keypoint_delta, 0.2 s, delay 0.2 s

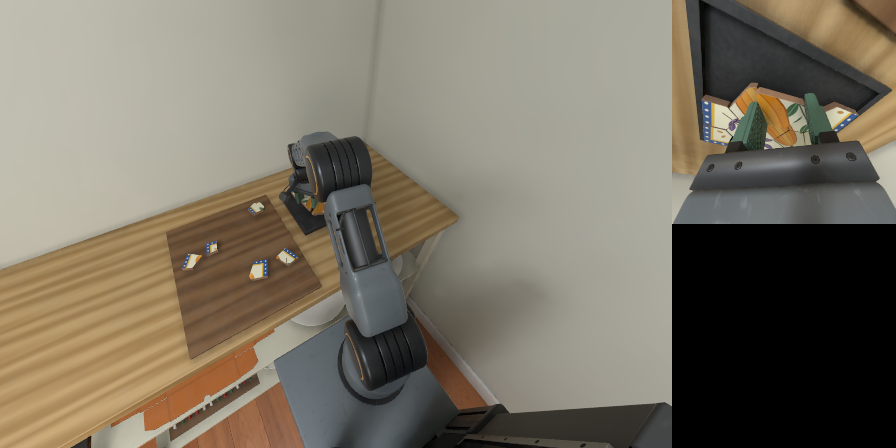R -101 594 613, 0 100 0, -92 0 40, 49. Base. Camera 646, 0 76 64, 100 0 0

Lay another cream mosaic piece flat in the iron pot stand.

R501507499494502504502500500 B500500500
